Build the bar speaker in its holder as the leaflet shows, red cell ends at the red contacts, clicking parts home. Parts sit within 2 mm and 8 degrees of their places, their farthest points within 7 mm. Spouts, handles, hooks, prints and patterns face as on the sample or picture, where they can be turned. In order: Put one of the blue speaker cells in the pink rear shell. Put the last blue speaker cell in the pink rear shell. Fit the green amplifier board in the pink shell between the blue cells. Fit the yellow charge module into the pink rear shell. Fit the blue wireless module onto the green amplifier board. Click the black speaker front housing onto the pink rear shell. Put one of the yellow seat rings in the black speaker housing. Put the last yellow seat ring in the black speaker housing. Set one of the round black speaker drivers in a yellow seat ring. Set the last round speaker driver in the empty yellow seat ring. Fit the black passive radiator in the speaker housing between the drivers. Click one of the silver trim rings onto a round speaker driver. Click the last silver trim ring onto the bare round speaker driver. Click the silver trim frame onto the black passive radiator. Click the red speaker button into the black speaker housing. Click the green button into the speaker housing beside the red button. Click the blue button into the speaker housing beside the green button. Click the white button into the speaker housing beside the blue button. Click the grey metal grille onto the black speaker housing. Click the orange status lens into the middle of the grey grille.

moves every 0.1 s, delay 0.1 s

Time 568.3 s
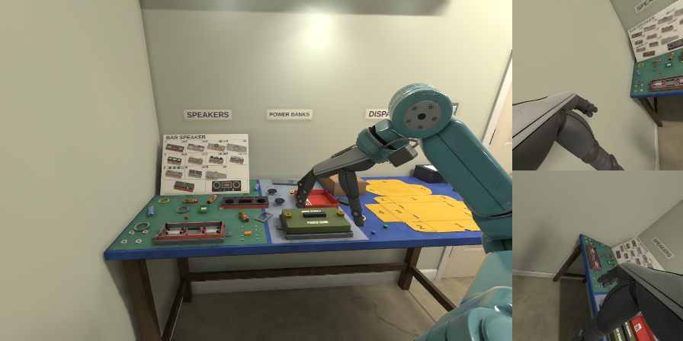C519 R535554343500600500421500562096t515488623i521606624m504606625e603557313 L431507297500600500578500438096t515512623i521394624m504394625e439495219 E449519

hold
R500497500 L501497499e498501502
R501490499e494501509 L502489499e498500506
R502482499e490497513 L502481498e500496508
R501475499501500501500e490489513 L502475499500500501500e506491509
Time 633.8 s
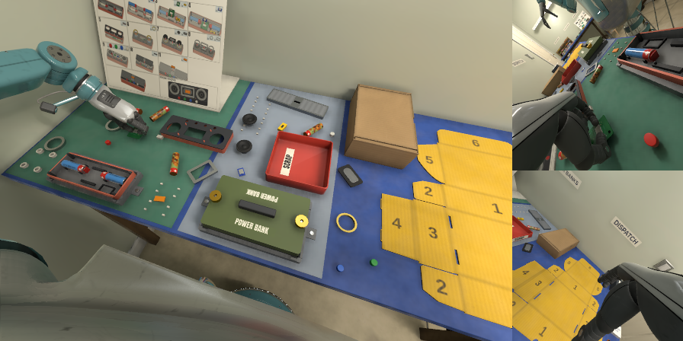C557 R625540250500600500530500595096t515488623i521606624m504606625e627549186 L412616356504599512404500529006t518469607i518439608m506457564e384544295 E518557

L500495500
L500494500
L500493500
L500493500
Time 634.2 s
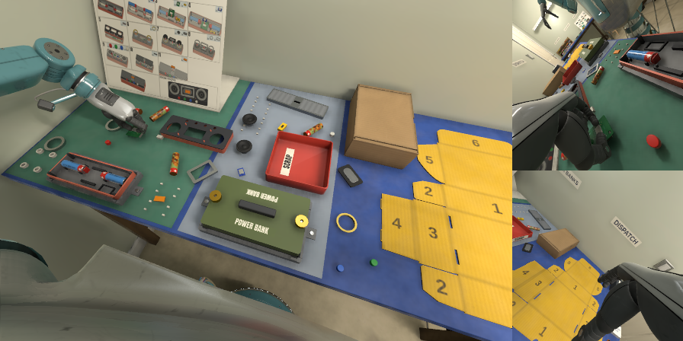C557 R625540250500600500530500595096t515488623i521606624m504606625e627549186 L412614356504599512404501529007t518469607i518439608m506456563e384544295 E518557

L500495500
hold
hold
hold
L499492497
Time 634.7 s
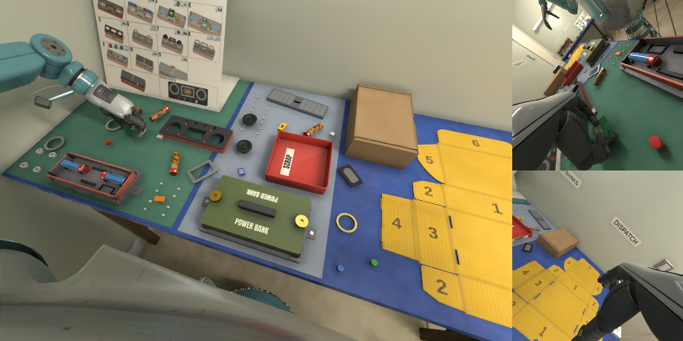C557 R625540250500600500530500595096t515488623i521606624m504606625e627549186 L412612356504599512404500529007t518469607i518439608m506456563e383543294 E518557

L497483492
L492482480
L487486468500501500500
L483492459
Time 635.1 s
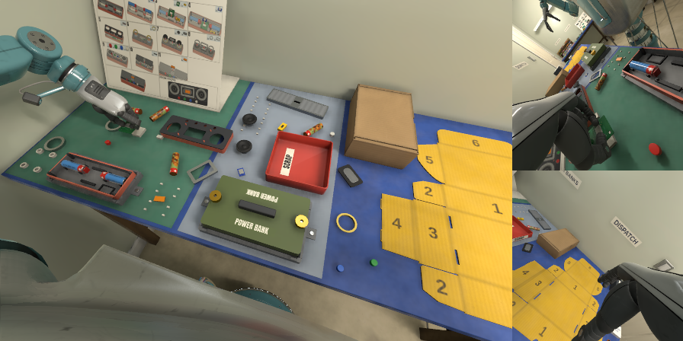C557 R625540250500600500530500595096t515488623i521606624m504606625e627549186 L411607352504599512404500529007t518469607i518439608m506456563e379541289 E518557

L482497455
L483500455
L484500457499501500500
L485502462
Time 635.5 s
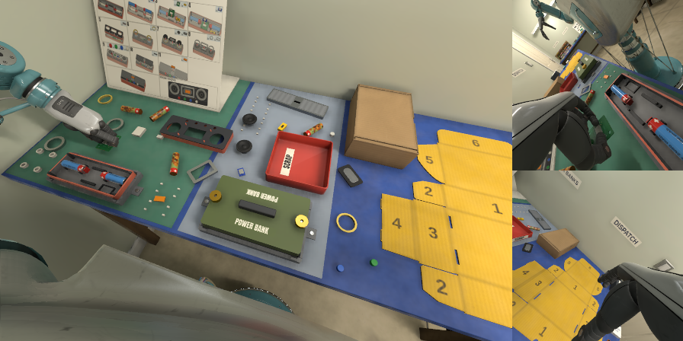C557 R625540250500600500530500595096t515488623i521606624m504606625e627549186 L404605334504599512404500529007t518469607i518439608m506456563e371538272 E518557

L487504467e492498470
L490507474
L493509481
L496510489
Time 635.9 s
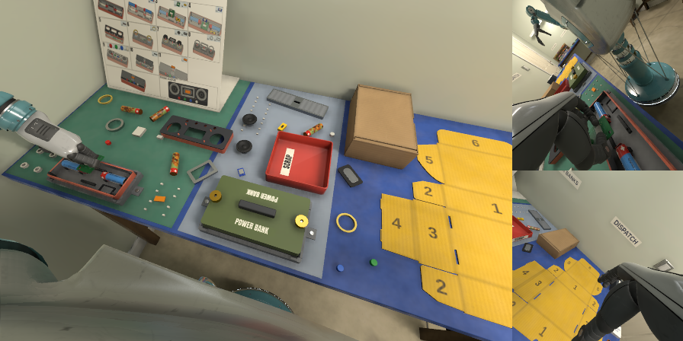C557 R625540250500600500530500595096t515488623i521606624m504606625e627550186 L399607319504599512405500530007t518469607i518439608m506456563e367536259 E518557

L498509495
L499506499500501501500
hold
hold
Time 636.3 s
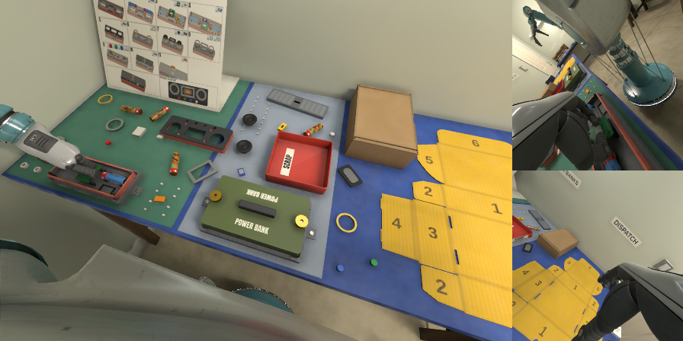C557 R625540250500600500530500595096t515488623i521606624m504606625e627550186 L397611316503599512405500531007t518469607i518439608m506456563e367536257 E518557

hold
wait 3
L500503500499499500500
L500506500
hold
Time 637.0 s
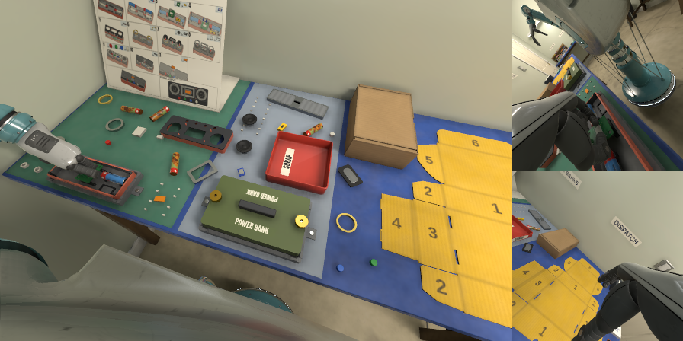C557 R625540250500600500530500595096t515488623i521606624m504606625e627550186 L397611316503599511405500530007t518469607i518439608m506456563e367536258 E518557

L500501500500499500500
hold
hold
hold
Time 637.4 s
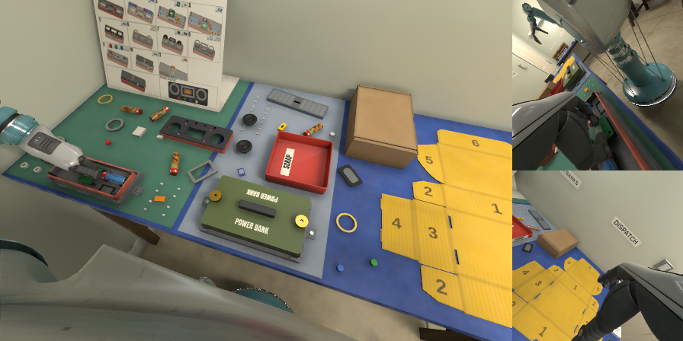C557 R625540250500600500530500595096t515488623i521606624m504606625e627550186 L397612316503599511404500529007t518469607i518439608m506456563e367536258 E518557

L500501500
hold
L500502499
L500503500
L500503500
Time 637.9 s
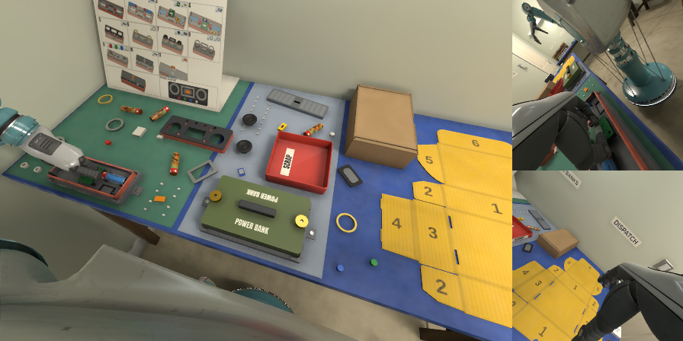C557 R625540250500600500530500595096t515488623i521606624m504606625e627550186 L397613316503599511404500529007t518469607i518439608m506456563e367536258 E518557

L500503500
L500503500
L500502500
L500501500
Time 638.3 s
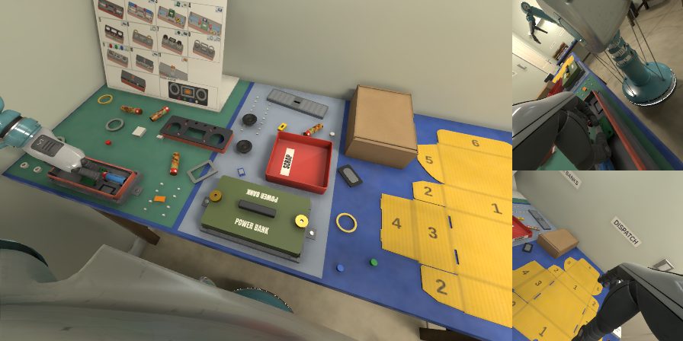C557 R625540250500600500530500595096t515488623i521606624m504606625e627550186 L398614316503599511404500529007t518469607i518439608m506456563e367536259 E518557

L500501500
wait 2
Lt500497498i501504498
L500500500t500501500i500501500
Li500499500
Lt500502500i500498500
Lt500503500i500497500
L500498500t500504500i500496500
